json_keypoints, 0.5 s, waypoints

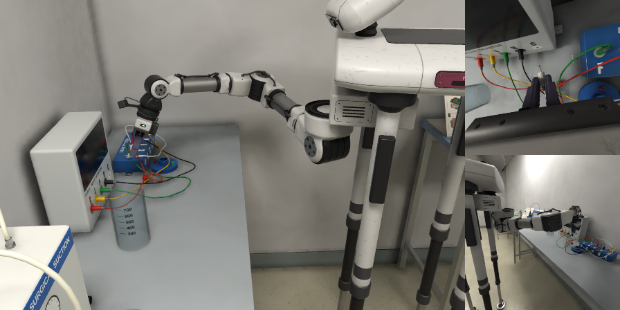R 839 11 123, 34 29 -90, 34 -93 -17, 11. Base. Camera 254 1060 688, 21 -87 -45, -97 -23 -2
{"arm": {"points": [798.3, -23.1, 230.9, 833.9, 25.9, 126.1, 844.6, -3.2, 120.8]}, "base": [0.0, 0.0, 0.000]}

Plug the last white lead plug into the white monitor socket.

{"arm": {"points": [820.7, 5.9, 173.2, 859.6, 49.7, 68.0, 864.6, 30.7, 63.8]}}
